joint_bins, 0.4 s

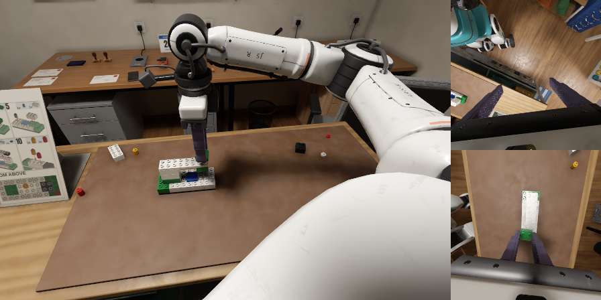R joints 85 55 -76 104 -90 101 1, 453 -275 1007, -1 0 -100, 74 -67 0, 30. L joints 2 132 25 95 137 -106 21, 332 376 1275, 0 0 -100, 0 100 0, 128. Torso joints 397. Base. Head -43 43. Camera 131 -56 1372, 54 -50 -68, -68 -73 0

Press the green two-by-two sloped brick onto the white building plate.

123 127 126 120 123 122 105 1 128 128 128 128 128 128 128 255 128 128 128 128 128 128
